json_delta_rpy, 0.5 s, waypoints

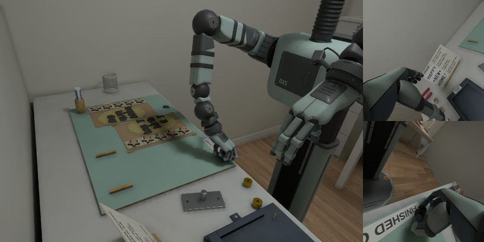R 350 -36 13, 0 0 -100, -41 91 0, 15, tips 14 20 91, 14 57 92, 5 37 57, -9 34 51. L 505 296 346, 0 0 -100, -100 0 0, 81, tips 13 10 103, 18 -89 104, 3 -89 105, -11 -90 102. Base. Camera 856 492 584, -44 -74 -50, -87 49 5

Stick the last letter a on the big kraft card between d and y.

{"right": {"position": {"x": 0.2, "y": 0.2, "z": 17.3}, "rotation": {"roll": 0.1, "pitch": 0.0, "yaw": -0.1}, "grip": 0.00, "thumb": {"thumb_x": 0.2, "thumb_y": 5.9, "thumb_z": -1.9}, "index": {"index_x": 0.9, "index_y": -6.3, "index_z": -2.2}, "middle": {"middle_x": 0.0, "middle_y": 0.0, "middle_z": -3.6}, "ring": {"ring_x": 0.0, "ring_y": 1.0, "ring_z": -2.6}}, "left": {"position": {"x": -0.2, "y": 0.2, "z": 0.1}}}
